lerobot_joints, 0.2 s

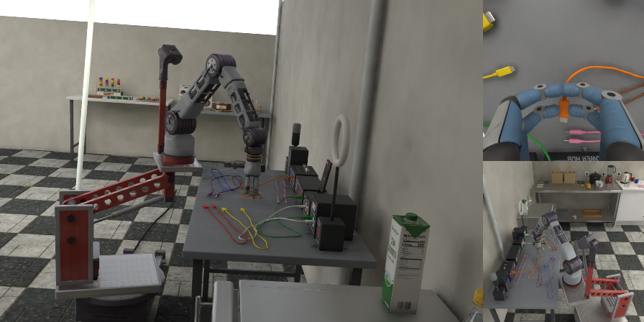R joints 66 40 102 0 37 -141, 522 -516 840, 0 -1 -100, 26 97 -1, 0, tips 18 -7 127, 18 3 127, -18 14 131, -18 -14 130. Torso joints 389. Base. Camera -95 -2401 1420, 28 94 -21, 96 -27 7
{"j1.pos": 65.7, "j2.pos": 40.3, "j3.pos": 102.3, "j4.pos": -0.3, "j5.pos": 37.0, "j6.pos": -140.6, "grip.pos": 0, "thumb_x.pos": 18.5, "thumb_y.pos": -6.8, "thumb_z.pos": 127.2, "index_x.pos": 18.4, "index_y.pos": 3.2, "index_z.pos": 127.4, "middle_x.pos": -18.4, "middle_y.pos": 14.2, "middle_z.pos": 130.5, "ring_x.pos": -18.4, "ring_y.pos": -14.0, "ring_z.pos": 130.4, "t1.pos": 388.6, "forward.pos": 0.0, "left.pos": 0.0, "turn_left.pos": 0.0}

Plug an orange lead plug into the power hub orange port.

{"j1.pos": 67.2, "j2.pos": 41.9, "j3.pos": 103.9, "j4.pos": 1.6, "j5.pos": 33.6, "j6.pos": -143.7, "grip.pos": 0, "thumb_x.pos": 18.5, "thumb_y.pos": 2.2, "thumb_z.pos": 119.2, "index_x.pos": 18.4, "index_y.pos": -13.8, "index_z.pos": 113.4, "middle_x.pos": -18.4, "middle_y.pos": -9.8, "middle_z.pos": 114.5, "ring_x.pos": -18.4, "ring_y.pos": 9.0, "ring_z.pos": 114.4, "t1.pos": 388.6, "forward.pos": -0.1, "left.pos": -0.1, "turn_left.pos": 0.0}
